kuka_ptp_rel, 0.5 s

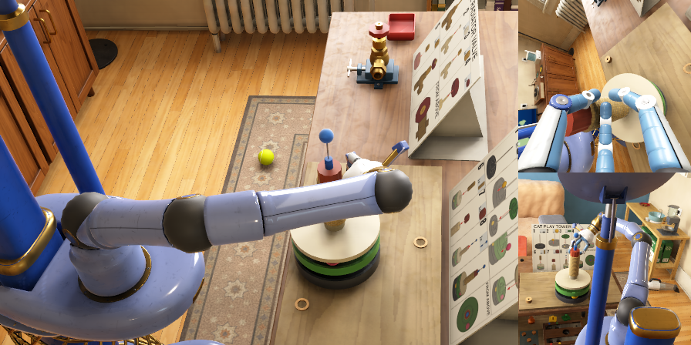R joints -160 -60 -117 63 -1 87 81, 512 236 257, -43 63 -65, 40 -51 -76, 14, tips 0 -16 147, 13 8 147, -10 8 146. Torso joints 528. Base. Camera 796 -711 1311, -32 62 -71, 93 33 -13

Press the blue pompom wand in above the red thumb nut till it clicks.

PTP_REL {A1 -0.65, A2 -0.47, A3 -0.20, A4 -1.09, A5 -0.21, A6 0.38, A7 0.05}
GRIP(22.5)
SET_middle({middle_x -4.1, middle_y -0.3, middle_z 0.7})
